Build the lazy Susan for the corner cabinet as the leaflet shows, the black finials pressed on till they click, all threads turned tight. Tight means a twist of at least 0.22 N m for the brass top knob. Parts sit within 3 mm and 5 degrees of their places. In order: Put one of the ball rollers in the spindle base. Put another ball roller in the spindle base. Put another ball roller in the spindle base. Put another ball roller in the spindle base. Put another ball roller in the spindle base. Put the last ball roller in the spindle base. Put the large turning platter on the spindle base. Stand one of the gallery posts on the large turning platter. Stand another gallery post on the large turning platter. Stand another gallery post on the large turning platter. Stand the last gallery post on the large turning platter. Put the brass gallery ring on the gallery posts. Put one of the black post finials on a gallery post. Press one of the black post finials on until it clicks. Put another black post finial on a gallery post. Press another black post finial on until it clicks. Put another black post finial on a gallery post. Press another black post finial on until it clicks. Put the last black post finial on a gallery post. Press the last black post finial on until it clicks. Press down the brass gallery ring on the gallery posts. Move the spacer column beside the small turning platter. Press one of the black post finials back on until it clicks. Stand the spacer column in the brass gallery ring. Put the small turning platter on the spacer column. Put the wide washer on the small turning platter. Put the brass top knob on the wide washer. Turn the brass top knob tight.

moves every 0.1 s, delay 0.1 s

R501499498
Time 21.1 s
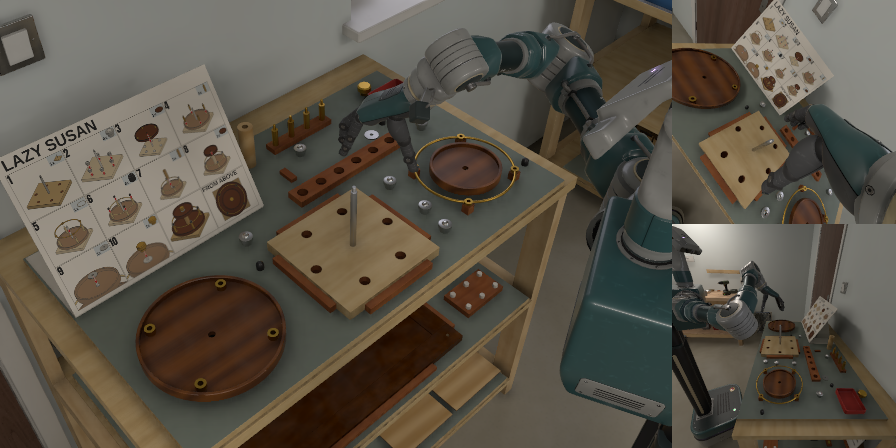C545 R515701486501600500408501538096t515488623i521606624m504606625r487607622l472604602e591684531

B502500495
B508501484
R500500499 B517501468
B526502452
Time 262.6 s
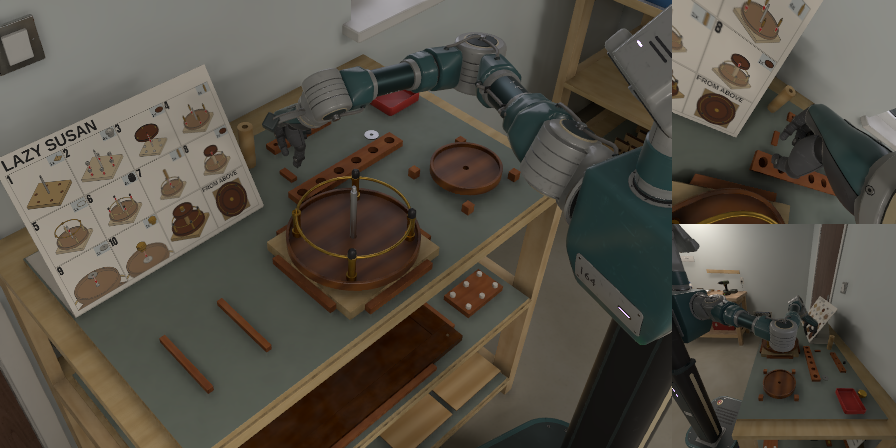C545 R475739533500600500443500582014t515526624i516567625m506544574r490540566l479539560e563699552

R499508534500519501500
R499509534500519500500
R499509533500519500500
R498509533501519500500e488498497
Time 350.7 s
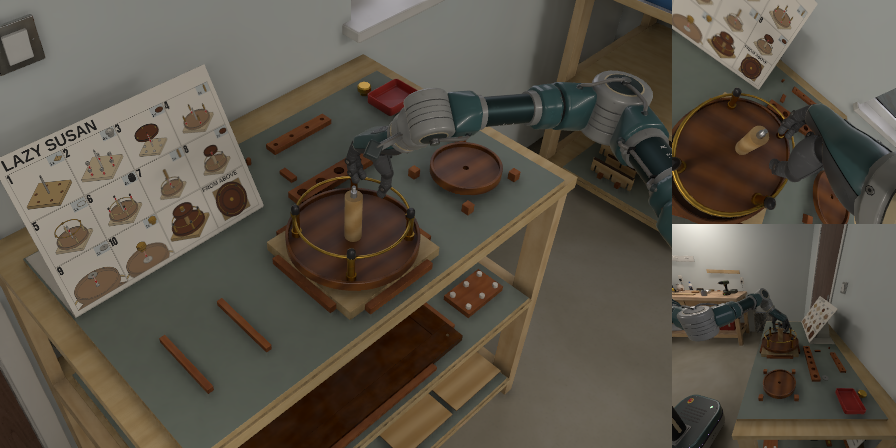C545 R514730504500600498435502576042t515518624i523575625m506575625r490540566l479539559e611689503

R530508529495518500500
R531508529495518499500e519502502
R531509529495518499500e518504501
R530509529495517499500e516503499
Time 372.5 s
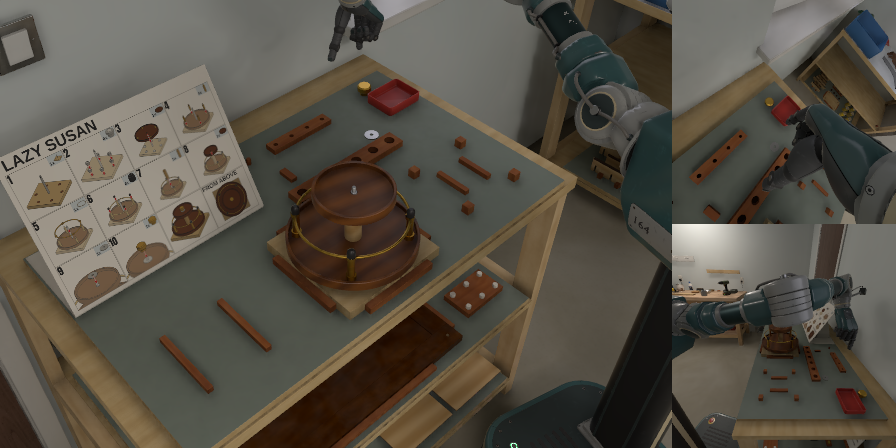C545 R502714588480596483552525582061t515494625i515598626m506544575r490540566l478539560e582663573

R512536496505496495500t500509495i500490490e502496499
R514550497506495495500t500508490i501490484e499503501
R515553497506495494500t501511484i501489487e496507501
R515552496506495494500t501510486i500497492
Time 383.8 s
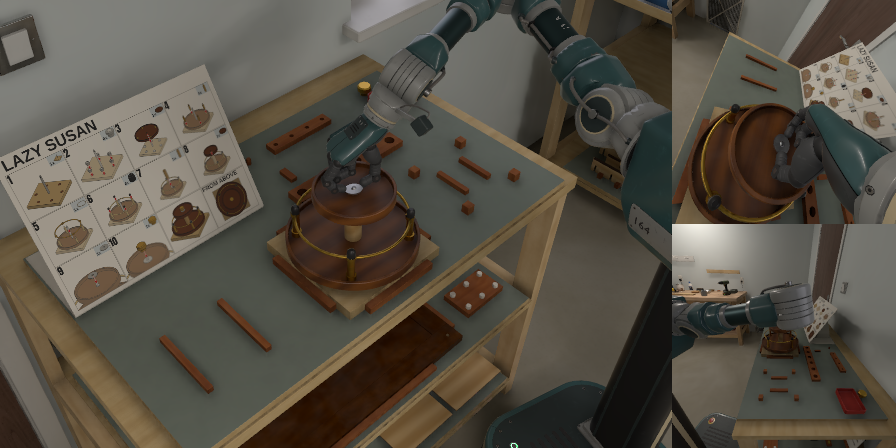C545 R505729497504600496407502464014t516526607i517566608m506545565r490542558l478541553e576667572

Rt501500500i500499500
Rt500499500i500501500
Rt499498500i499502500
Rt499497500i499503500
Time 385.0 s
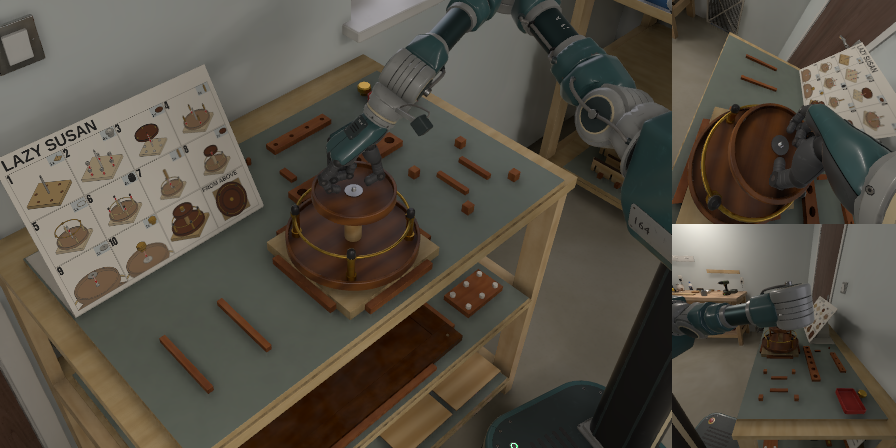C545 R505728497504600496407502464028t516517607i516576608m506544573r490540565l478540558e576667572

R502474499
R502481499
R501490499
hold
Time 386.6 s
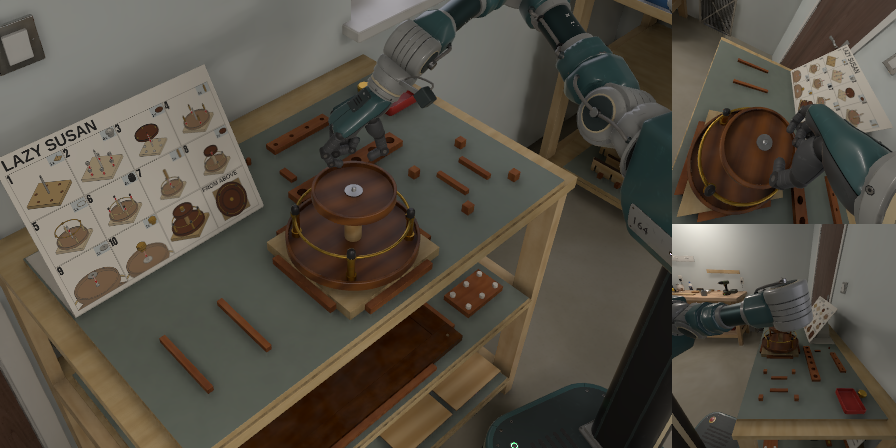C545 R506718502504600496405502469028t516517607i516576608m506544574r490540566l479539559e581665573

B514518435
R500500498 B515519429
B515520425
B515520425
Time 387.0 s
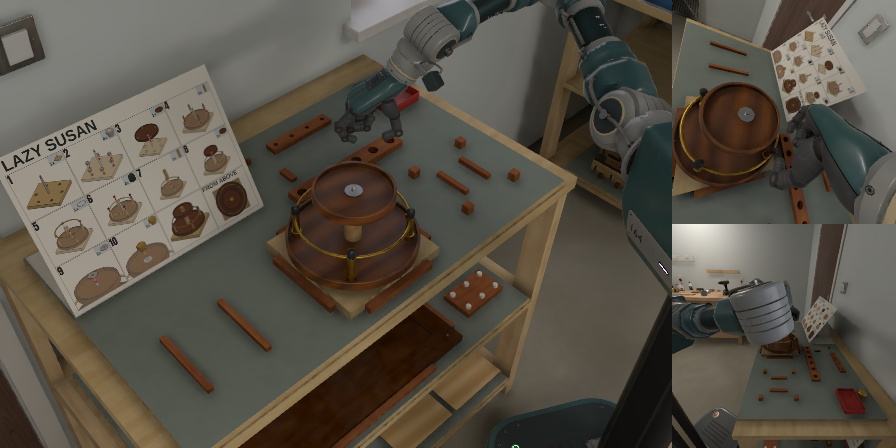C545 R513718518503600495401502488028t516517607i516576608m506544574r490540566l479539559e600665574

B515519428
B513517435
B511515444
B509512456
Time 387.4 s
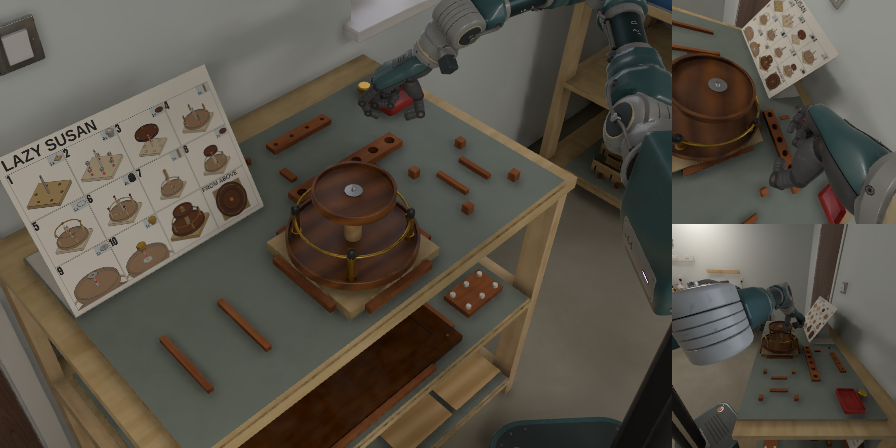C545 R523718533502600495400502507028t516517607i516576608m506544574r490540566l479539559e621665571

B506509469
B503504484
hold
hold
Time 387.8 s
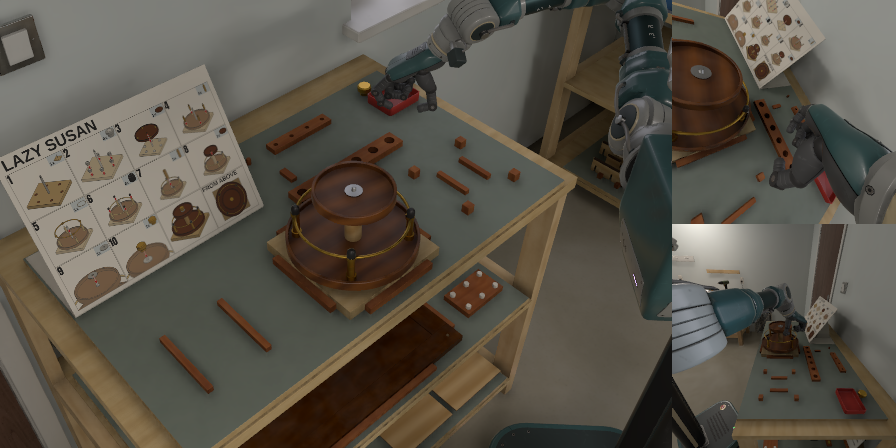C545 R529718539501600495401502517028t516517607i516576608m506544574r490540566l479539559e630665568

hold
hold
hold
Rt500500501i500502502m500500501
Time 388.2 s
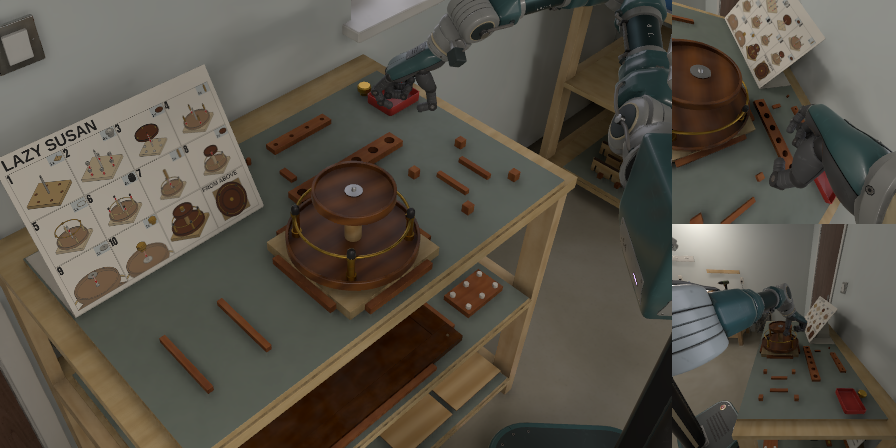C545 R529718540501600495401502517028t516517607i516576608m506544574r490540566l479539559e630665568

Rt501495509i500508511m499501514
Rt501485516i503519516m498512534
Rt498476515i503525513m499542547
Rt498476507i505520505m501554536
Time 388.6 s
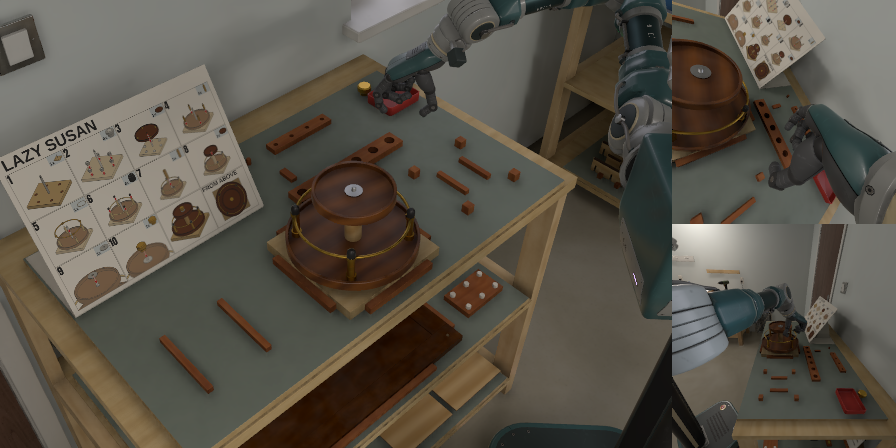C545 R529718540501600495401502517038t517512616i516586619m505544590r490540566l479539559e630665568

Rt499486501i506509500m502549516
Rt500494499i505502500m502528502
Rt500498500
hold
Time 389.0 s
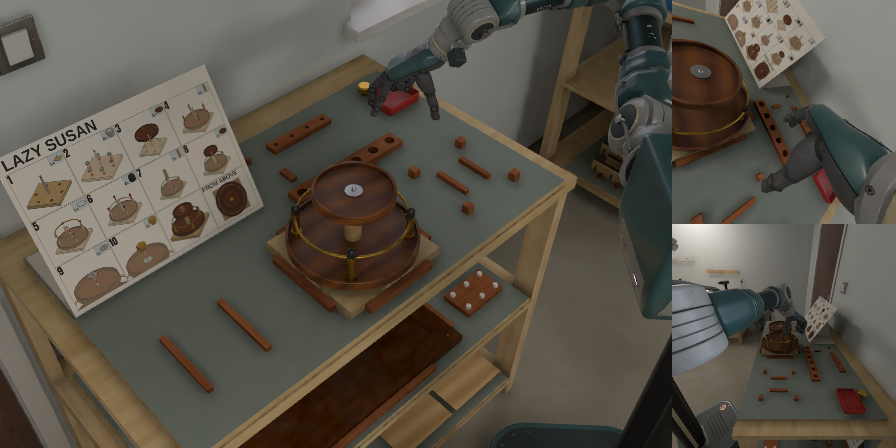C545 R529718540501600495401502517096t516489623i523604625m506604625r490540566l479539559e630665568

hold
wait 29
R501499499e501514504
Re499524506
Re498526506
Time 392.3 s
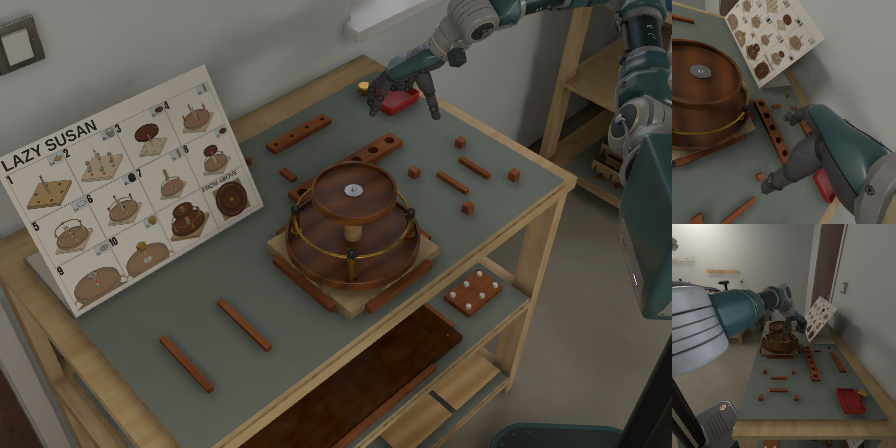C545 R529718540501600495401502517096t515488623i524606624m507606625r490540566l479539559e630667569

Re498523505
Re497517503
Re497514502
R501500499e499513502
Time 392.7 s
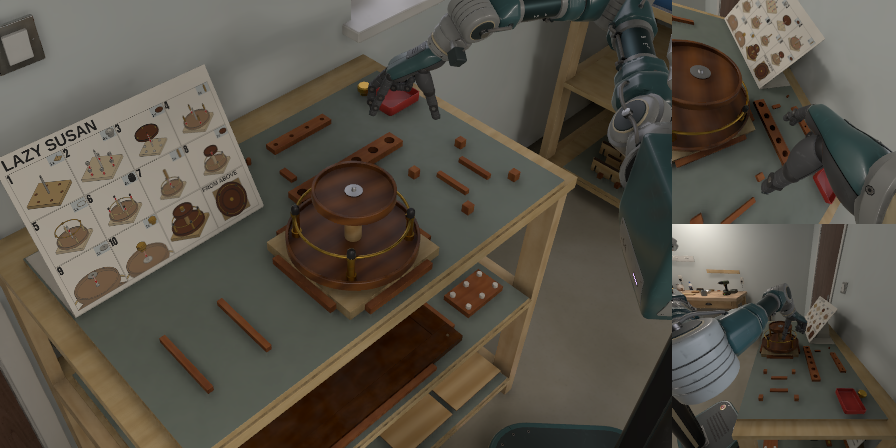C545 R529718540501600495401502516096t515488623i524606624m507606625r490540566l479539559e629677571

Re498510501
Re500507501
Re500507501
hold
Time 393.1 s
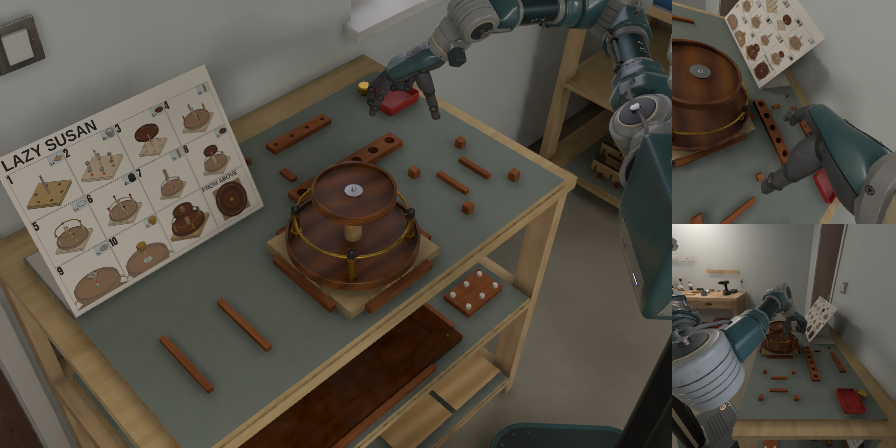C545 R529718540501600495401502516096t515488623i524606624m507606625r490540566l479539559e628682571

Re499506501
hold
Re500506501
R501495500500501500500t500509501i500492501m500494500
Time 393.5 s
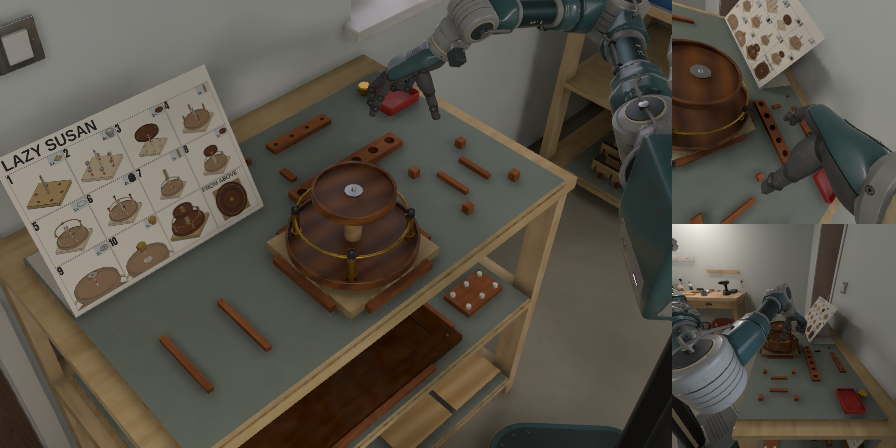C545 R529718540501600495401502516096t515488623i524606624m507606625r490540566l479539559e627685572

R501483502500502500500t500514501i500487501m500489500
R500482508500506500500t500515501i500486501m500487501
R497495519500512500500t500512500i500489500m500488500
R496508528501516500500t499512500i500489500m500488500
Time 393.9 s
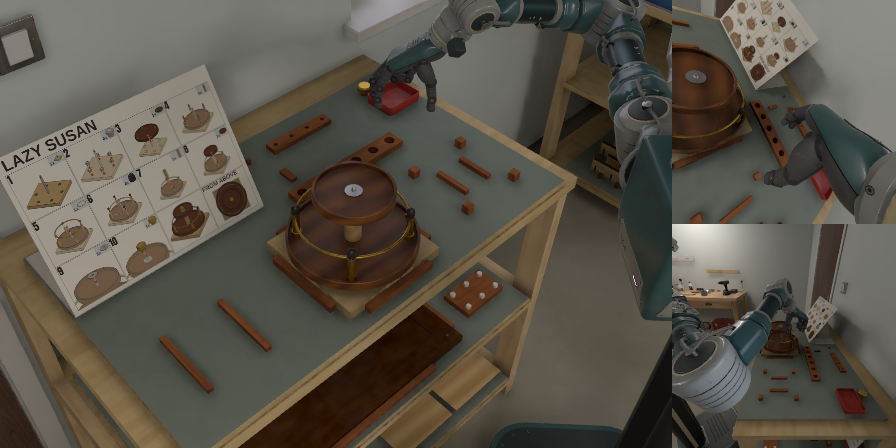C545 R529714541501600495402502519083t516499624i524595626m507598625r490540566l479539559e625686572

R495514532501518499500t499513500i500489500m500488500
R496515532501519499500t500506500i500490500m500488500
R495515531501519500500t500503500i500495500m500495500
R496515531501519500500t500502500i500496500m500495500
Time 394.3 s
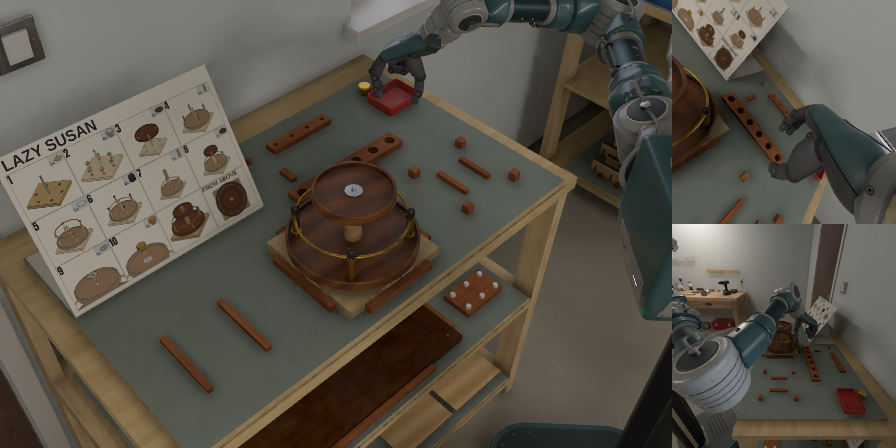C545 R526718554501600495410503544051t515514625i524580626m507581626r490540566l479539559e625686572

R496515531501518500500t500503500
R495516532501518500500t500502500i500497500
R495515532501519500500i500499500
R495515531501519500500t500501500
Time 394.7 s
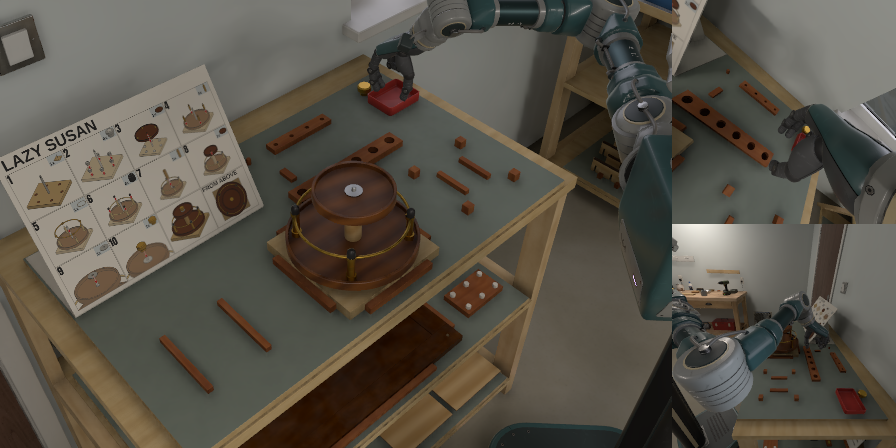C545 R524725568500600496426503567045t515516625i524576626m507577625r490540566l479539559e623687572

R496515531501519500500i500501500
R496515531501518500500e486504500
R496515531501518499500e485504500
R496515531501519499500
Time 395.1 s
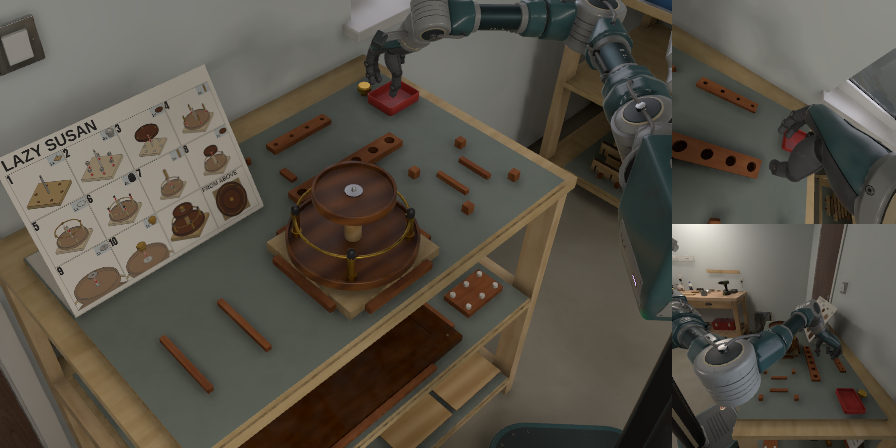C545 R521731582499600497447502585044t515517625i524576626m507576625r490540566l479539559e618690572

R495515531501519500500
R495515531501519500500e480507499
R496515531501518500500e478505498
R495514531501518500500
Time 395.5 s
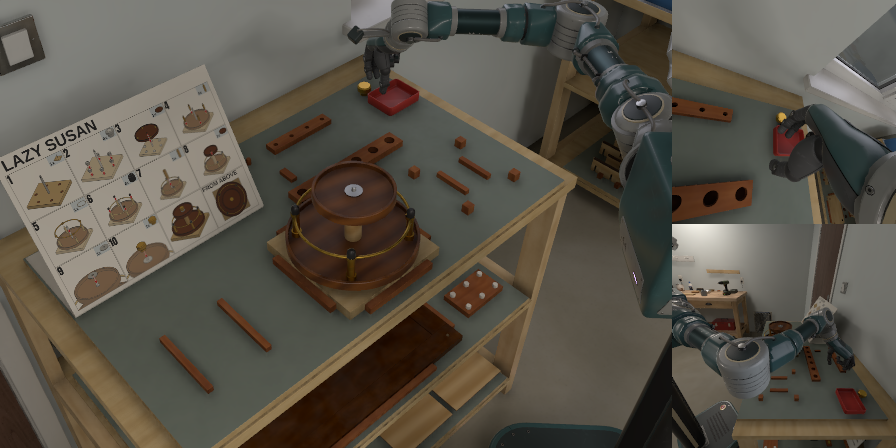C545 R518739596500600497472503596044t515517625i524576626m507576625r490540566l479539559e610693571

R496515531501519500500
R496515531501519500500
R496515531501518499500
R495515531501518499500
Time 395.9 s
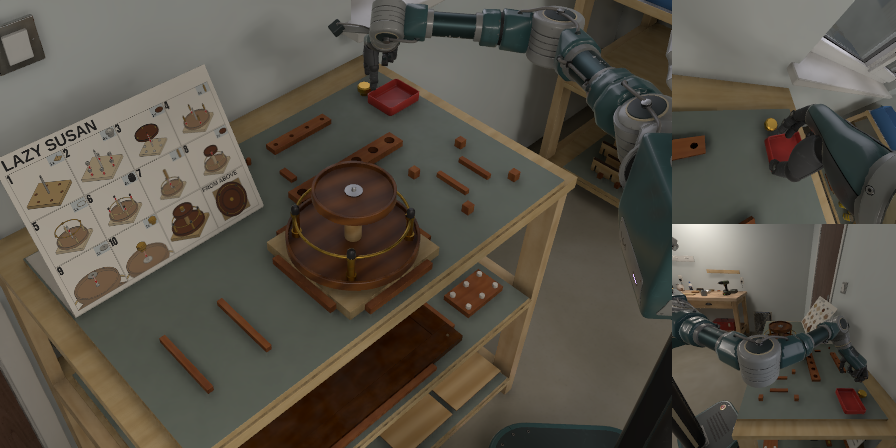C545 R516745610499600498499502600044t515517625i524576626m507576625r490540566l479539559e599696569

R495515530502518500500
R497514525502515500500
R499514517501511500500
R500511509501506500500
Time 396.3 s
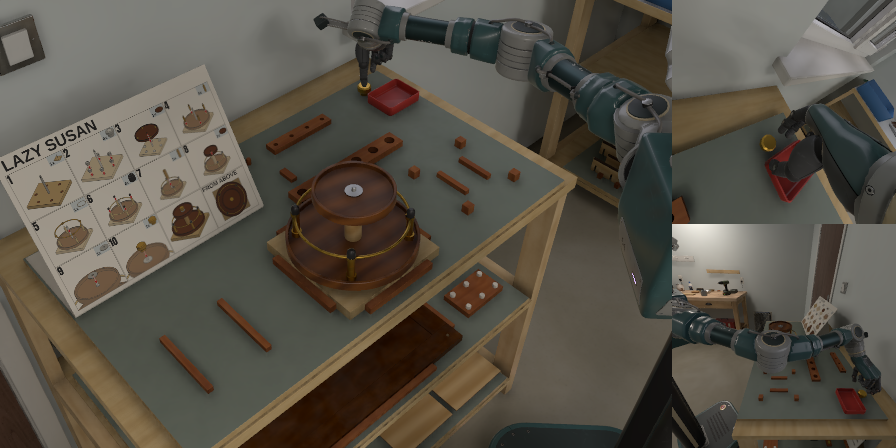C545 R513751621500600499521501598044t515517625i524576626m507576625r490540566l479539559e584699563

hold
hold
hold
hold
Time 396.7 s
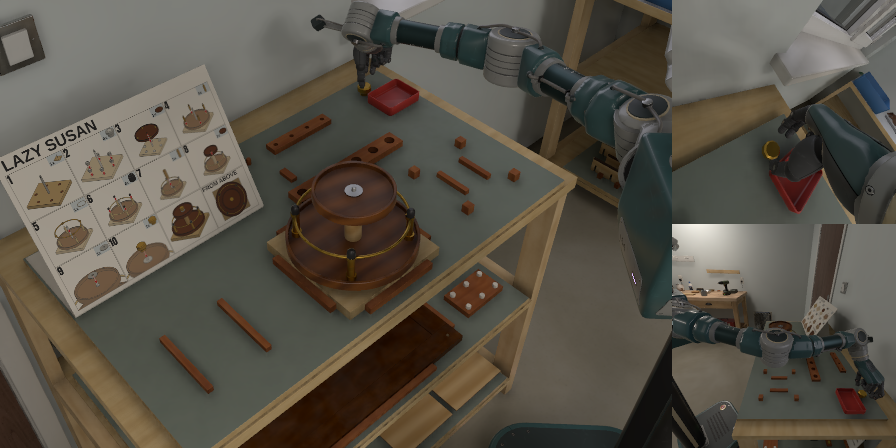C545 R513754625500600500529500596044t515517625i524576626m507576625r490540566l479539559e580701561

hold
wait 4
R500506498
R499514498500500499500
R499518498
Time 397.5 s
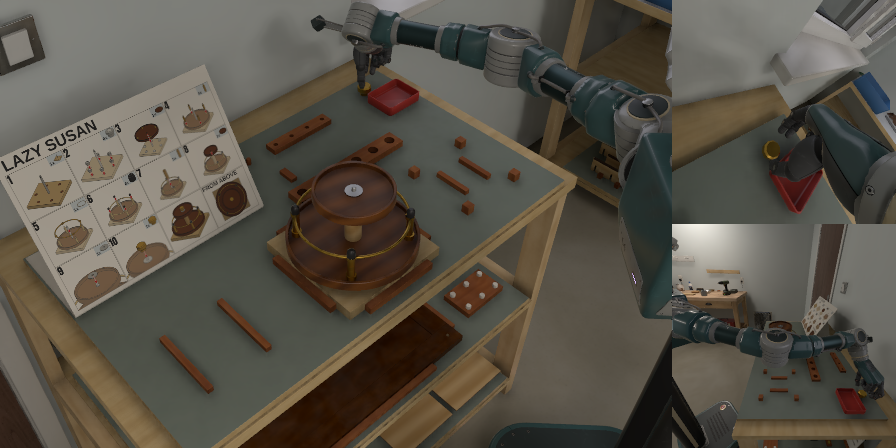C545 R512755625500600500529500596044t515517625i524576626m507576625r490540566l479539559e580701560

R501515498
R502508498
hold
R502499498
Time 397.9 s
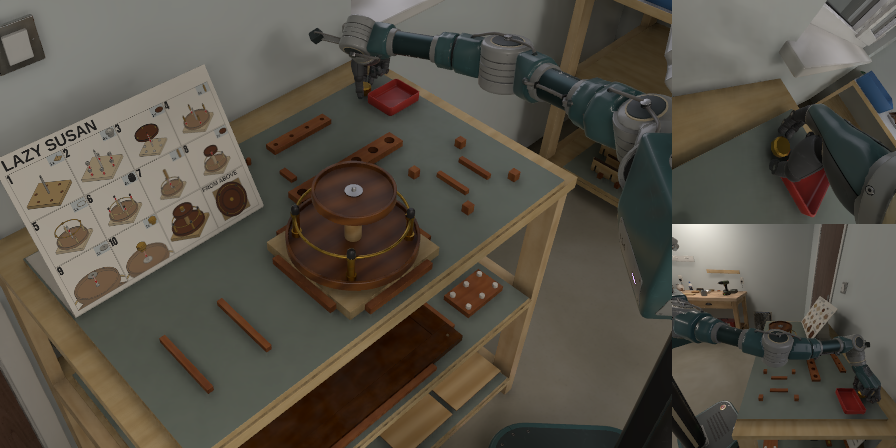C545 R512762625501600500529500596044t515517625i524576626m507576625r490540566l479539559e577703559

hold
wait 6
Rt500505500i500494500m500495500
R502498498
Rt500505500i500494500m500495500
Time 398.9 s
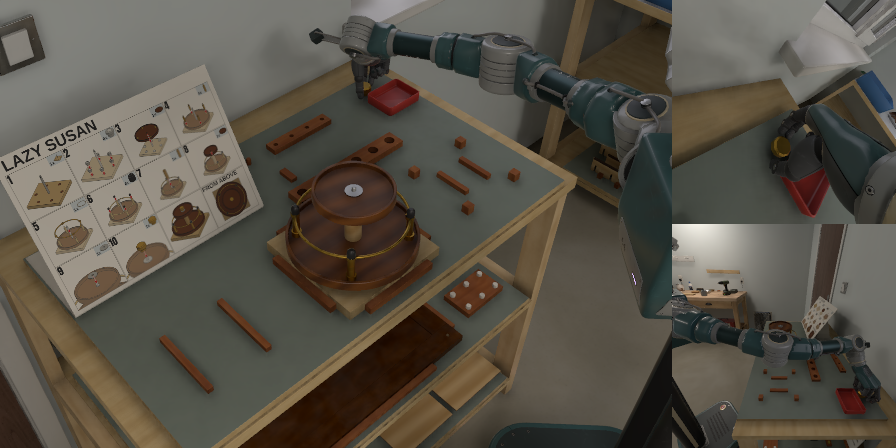C545 R512762625501600500529500596039t515519625i524573626m507574626r490540566l479539559e577703559

Rt500505500i500494500m500494500
Rt500504500i500494500m500495500
Rt500505500i500494500m500494500
Rt500501499i500497499m500499499
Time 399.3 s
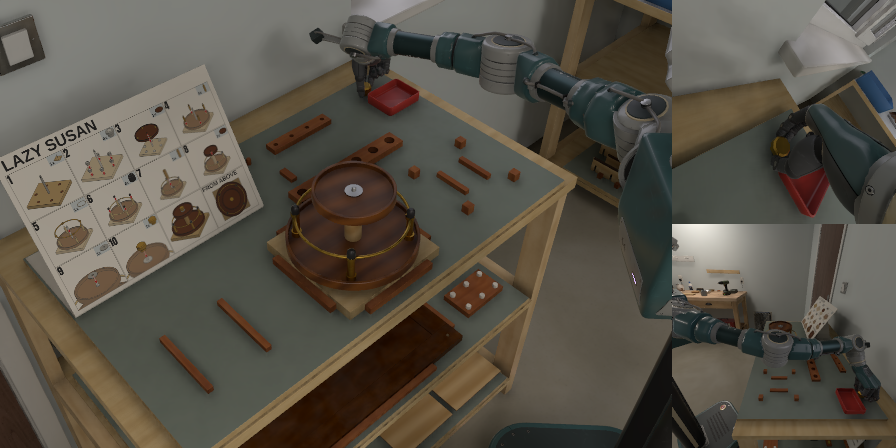C545 R512762625501600500529500596029t515523625i524568626m506568626r490540566l479539559e578703559

Rt501509498i499495498m500496498r500500499l500500499
Rt501517495i498492497m499493497r500500497l500500497
Rt502522494i498489497m499491497
R502492498r500500497
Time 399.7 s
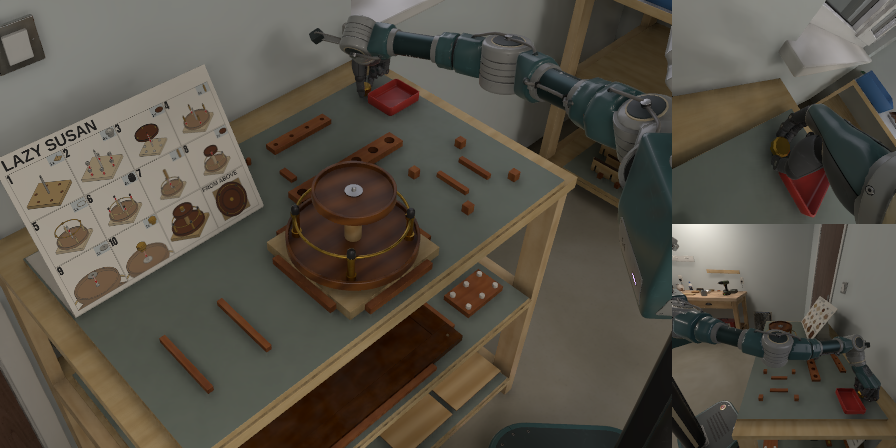C545 R512762625501600500529500596027t515524624i524567625m506567625r490540565l479539558e578703559

R502479498r500500497l501501498
R501466492500497500500t501514497i499492498m500495498l501501498
R500459480500491500500r500500497l501501498
R500463470500486501500t502516496i499491498m500494498r499500497l500500498
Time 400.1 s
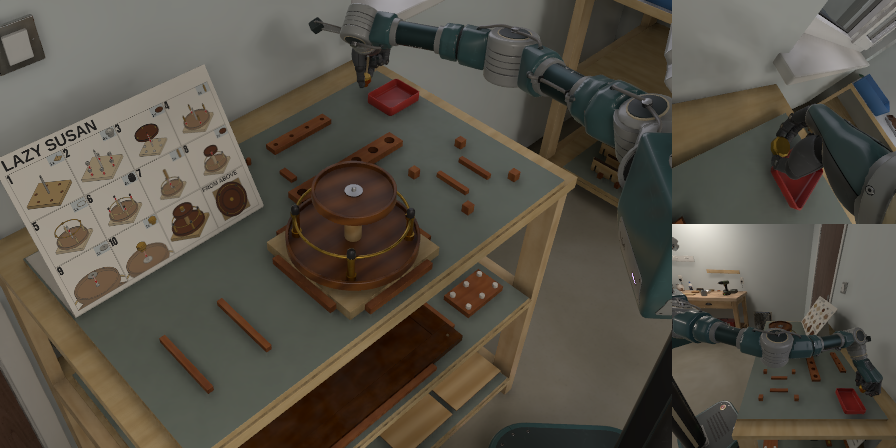C545 R512755624501600500527500596027t515525624i524567626m506566625r491540561l479540555e580701561

R499474464500483501500t502518495i499490497m500493497l500500498
R498483461500481500500t502520494i499489497m500492497r500501497l500500498
R497487459500480499500r500501498l500501498
R497487459499480500500
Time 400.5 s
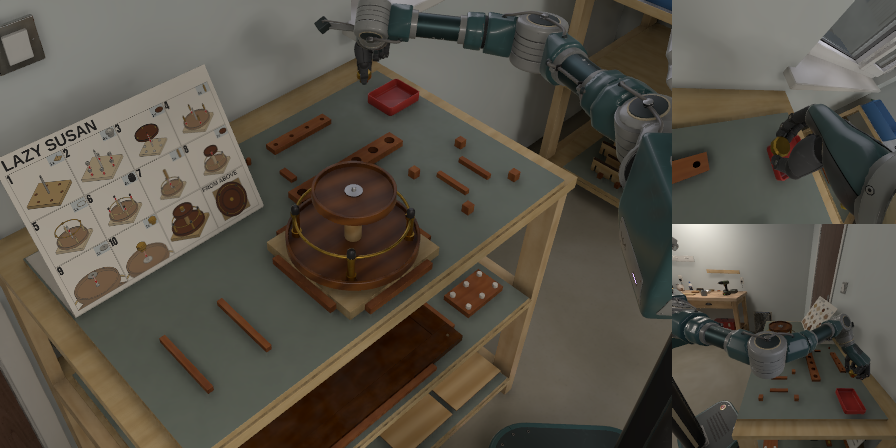C545 R511743608500600501501499600026t515525624i524567625m506566625r490541558l479541552e593697567

R498487459499481500500r500501499
R498487460499481500500
R498487460500480500500
R498487460500481500500i498489497r499501499
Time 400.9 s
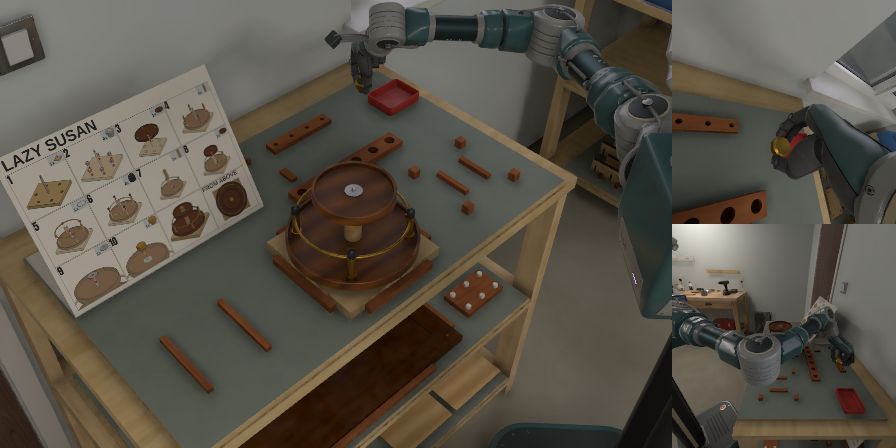C545 R510738594500600501476499597026t515525624i524567625m506566625r490542557l478541551e601695569

R498487460499481500500
R497487460499481500500
R497487460500481500500
R497486460500481500500
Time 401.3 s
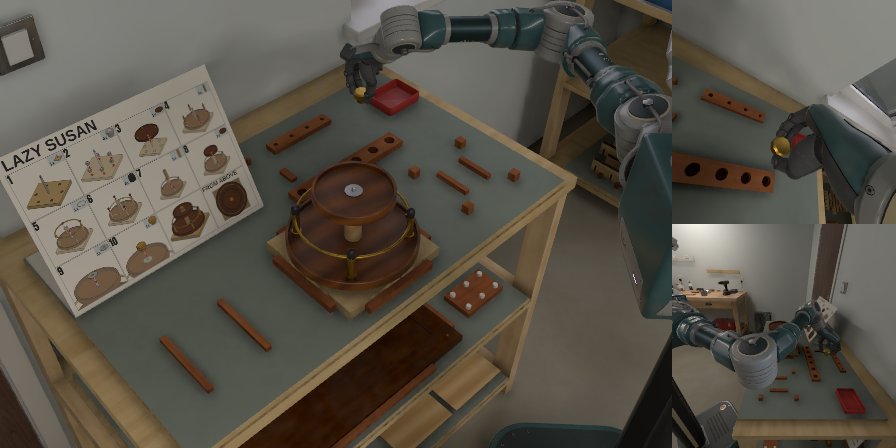C545 R509733577500600501450500587026t515525624i524567626m506566625r490542556l478541551e604693570

R498486460499481500500
R498487460499481500500
R498487460500481500500
R498487460500481500500
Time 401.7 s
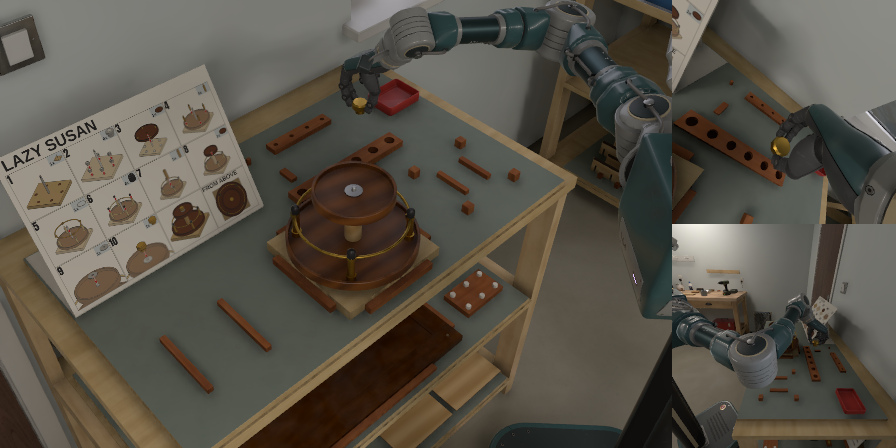C545 R508728559500600501426500567026t515525624i524567626m506566625r490542556l478541551e605693570

R498487460500480500500
R498487460500480500500
R498486460499481500500
R498487460499481500500e490498498
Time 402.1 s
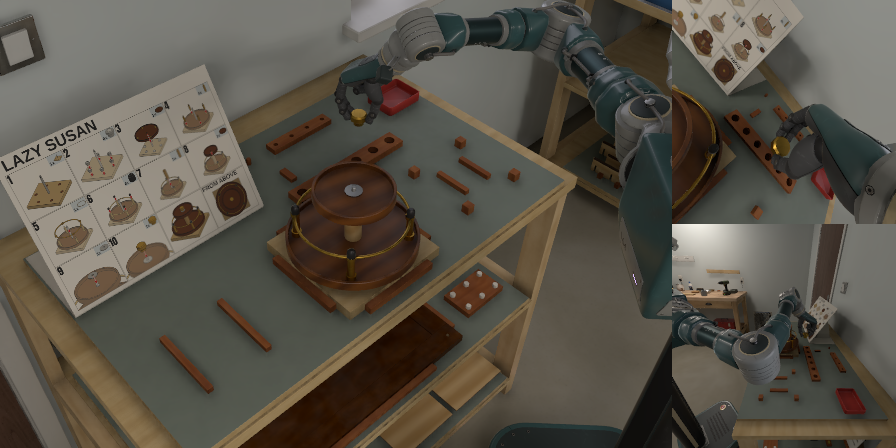C545 R508722542500600501410500543026t515525624i524567626m506566625r490542556l478541551e602693570

R498487460500481500500e489496498
R498487461500481500500
R498487460499481500500
R497487460499481500500
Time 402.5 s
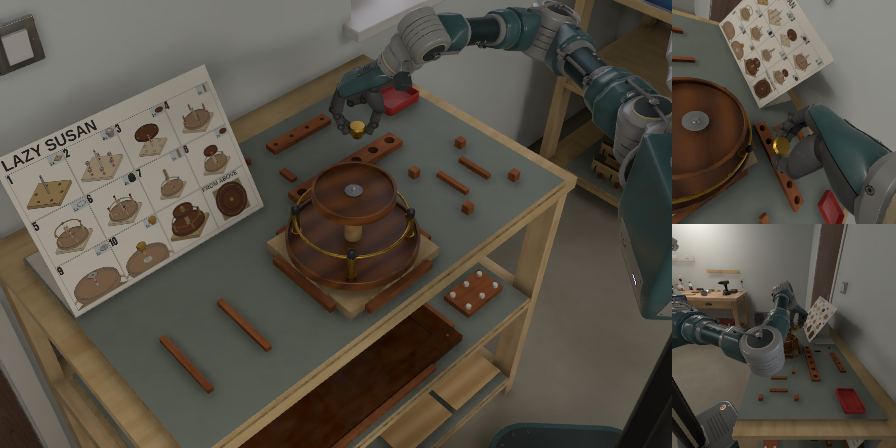C545 R507718528500600501402500520026t515525624i524567626m506566625r490542556l478541551e597692568

R497487460500481500500
R498487460500481501500
R498487460500481501500
R499491461500481500500
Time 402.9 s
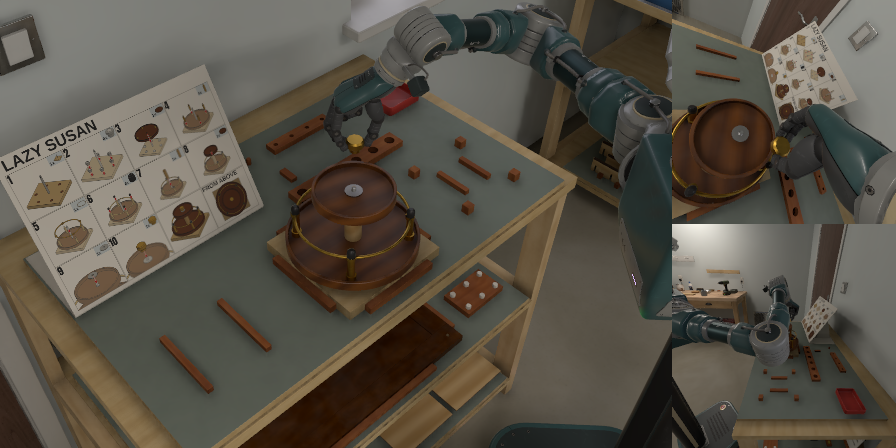C545 R505712509500600500401500488026t515525624i524567626m506566625r490542556l478541551e588692565

R498498462500482500500
R498507470499486500500
R500517483499492500500
R501517494
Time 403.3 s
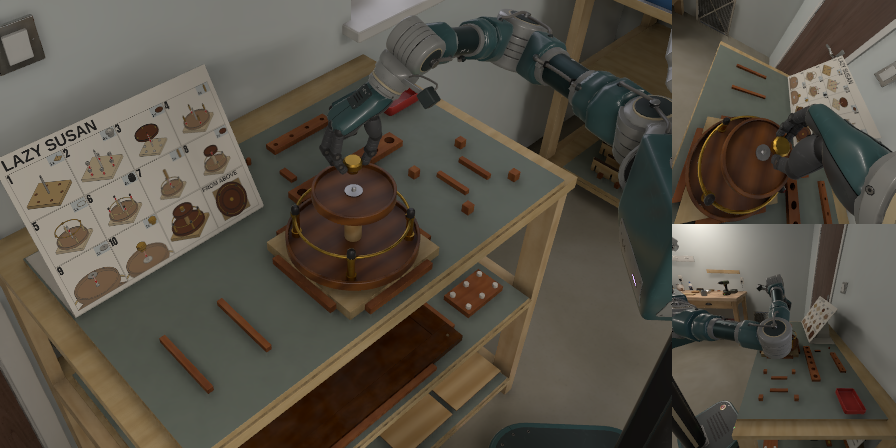C545 R504713495500600500406500466026t515525624i524567626m506566625r490542556l478541551e580693561

R502509499
hold
hold
hold
hold
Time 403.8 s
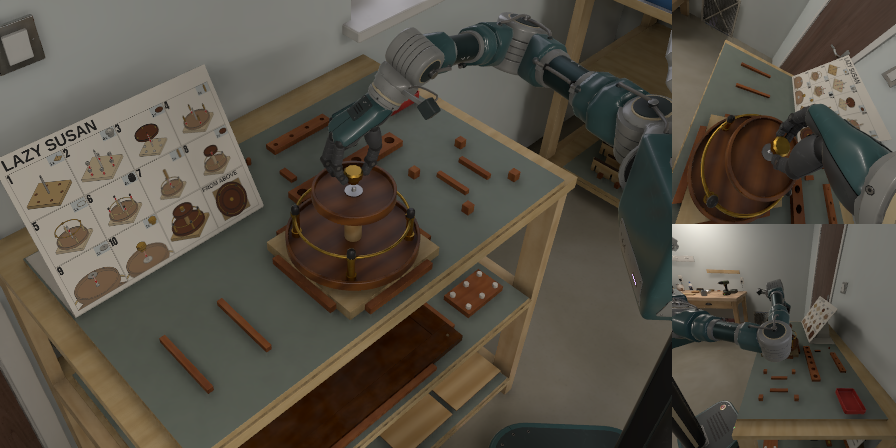C545 R505717495500600500406500465026t515525624i524567626m506566625r490542556l478541551e581694562

hold
hold
R500499499
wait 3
R502499501
R503499505 B501503501
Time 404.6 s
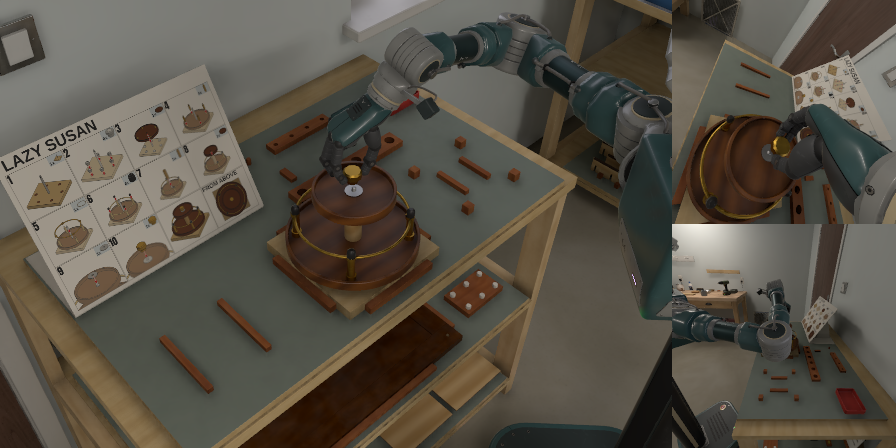C545 R504717495500600500406500465026t515525624i524567626m506566625r490542556l478541551e581694562

R504499508 B501507503
R503499507501501500500 B502509503
R503499504 B501507503
hold
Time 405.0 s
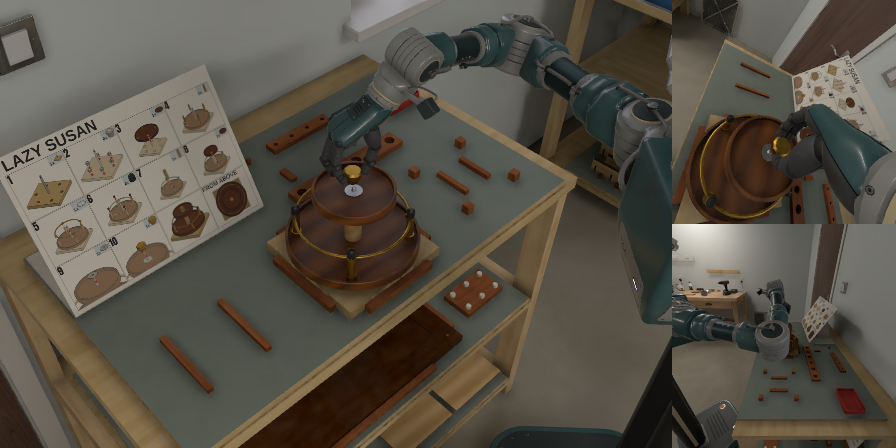C545 R504717495500600500406500465026t515525624i524567626m506566625r490542556l478541551e582694560

hold
hold
hold
hold
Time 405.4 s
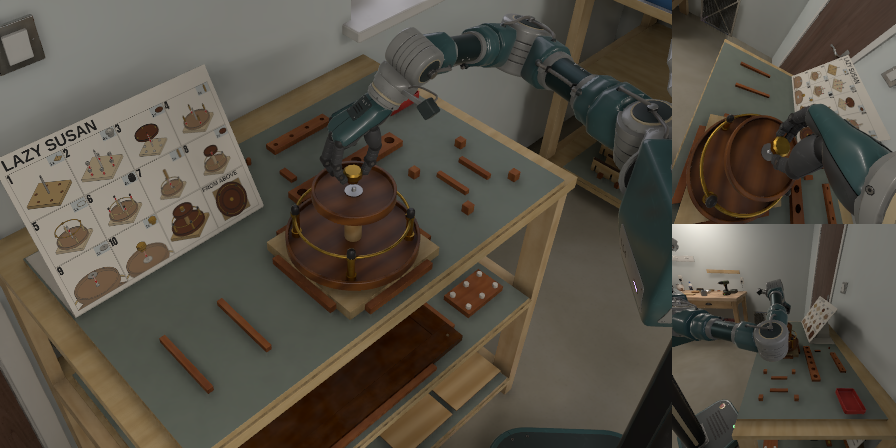C545 R505717495500600500406500465026t515525624i524567626m506566625r490542556l478541551e582694560

R501499498
hold
Ri498488497r500501500
Re502497501
R501500499e503495501
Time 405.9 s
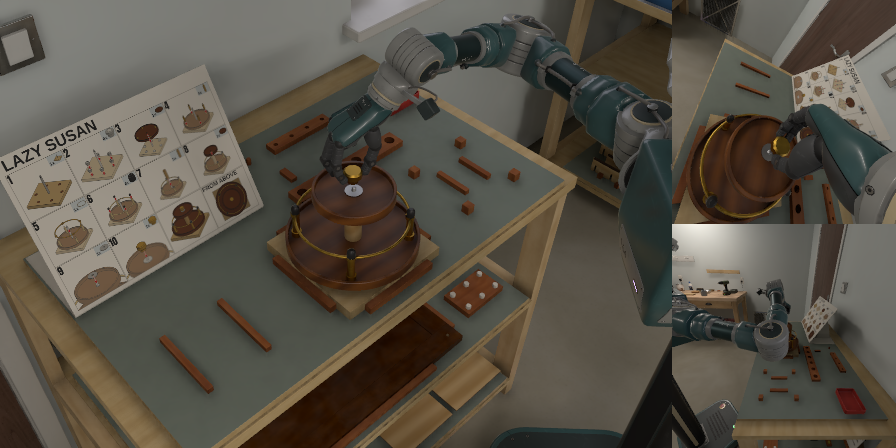C545 R505717495500600500406500465026t515525624i524567626m506566625r490543556l478541551e582694560

Re503494501
Re503494501
Re504492501
Re505489502
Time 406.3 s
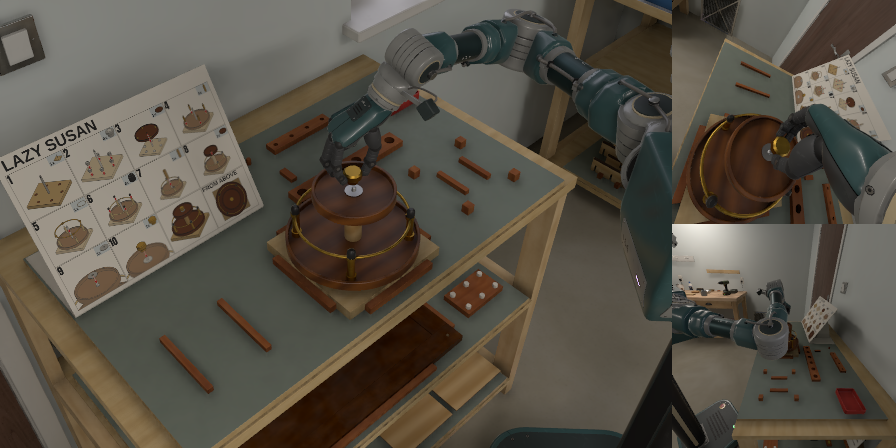C545 R505717495500600500406500465026t515525624i524567626m506566625r490543556l478541551e583692560

Re505488502
Re504489501
Re504487501
Re505486501
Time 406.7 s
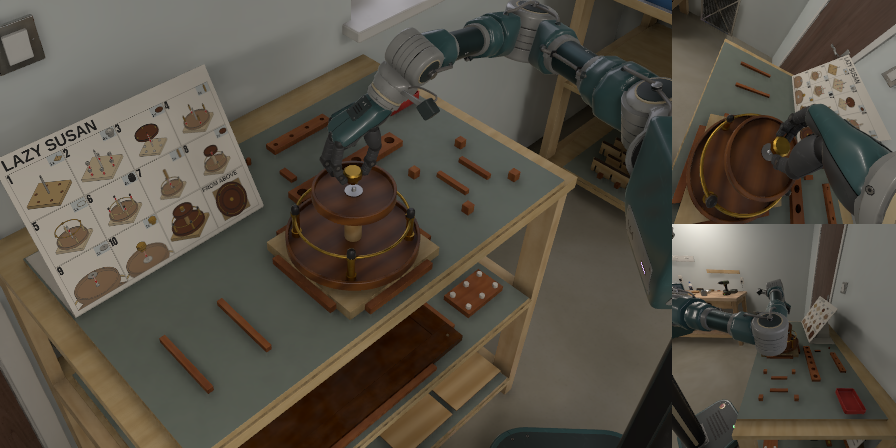C545 R505717495500600500406500465026t515525624i524567626m506566625r490543556l478541551e584687561

Re504485501
Re504485501
R501500499e504486501
Re503487500
